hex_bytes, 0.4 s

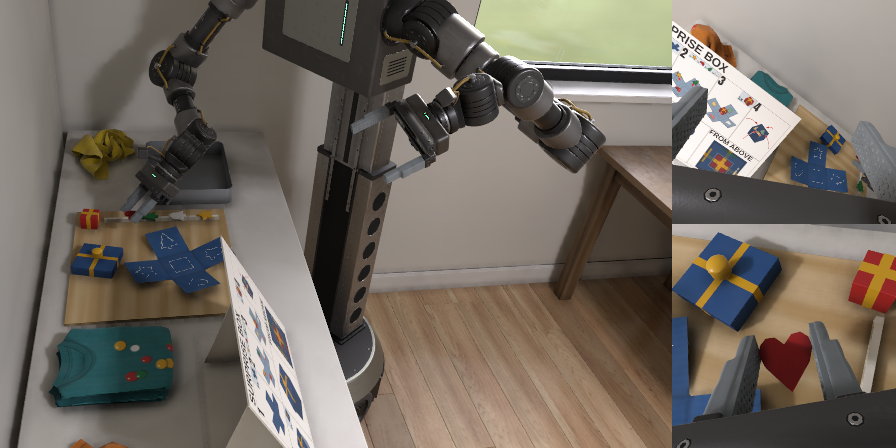R -377 959 1358, -56 67 -48, -65 0 76, 38. L 140 535 1025, -83 42 -36, -50 -31 81, 110. Base. Camera 1040, 8 56 82, 99 -14 0

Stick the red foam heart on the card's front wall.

81659B7ABAA67FC59BA9C800800800800800800000800800800
